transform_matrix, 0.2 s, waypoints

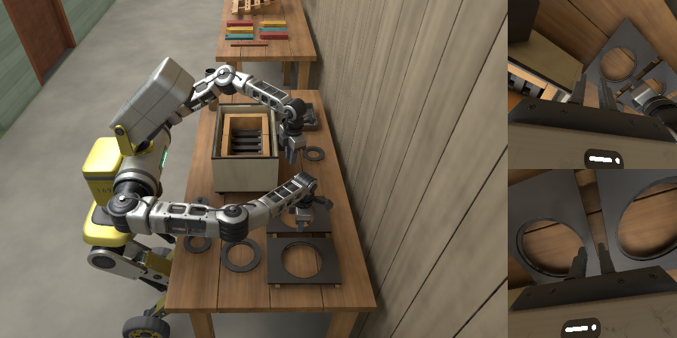R 564 -80 54, -1 -1 -100, -3 -100 1, 22. L 536 102 211, 0 0 -100, 40 -92 0, 23. Base. Camera 404 -877 1065, 0 73 -68, 100 0 -1
right matrix: 0.999 -0.033 -0.009 0.564 -0.033 -0.999 -0.012 -0.080 -0.008 0.012 -1.000 0.054; gripper: 0.022
left matrix: 0.916 0.402 -0.002 0.536 0.402 -0.916 -0.001 0.102 -0.002 0.000 -1.000 0.211; gripper: 0.023
base: 0.000 0.000 0.000

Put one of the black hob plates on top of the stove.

right matrix: 0.999 -0.033 -0.007 0.564 -0.033 -0.999 -0.010 -0.080 -0.007 0.010 -1.000 0.054
left matrix: 0.982 0.191 -0.003 0.553 0.191 -0.982 0.000 0.091 -0.003 -0.001 -1.000 0.161
